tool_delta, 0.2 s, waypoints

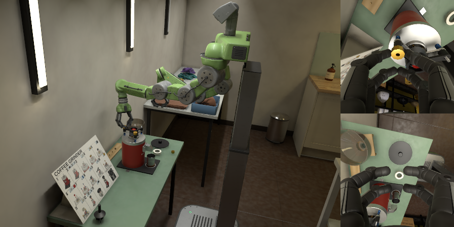R -24 791 1934, 0 100 0, 100 0 -5, 20, tips 19 -18 131, 18 18 130, -18 18 130, -18 -18 130. L -234 817 1637, 12 96 -25, 90 0 44, 21, tips 19 19 147, 18 -18 147, -18 -7 143, -18 7 143. Base. Camera 1811, 3 40 92, 100 -7 0

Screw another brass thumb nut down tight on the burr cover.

R500500500500500500499t500500500i500500500m500500500r500500500 L500502500495500484502t500502500i500499500m500498500r500502500 B500500500
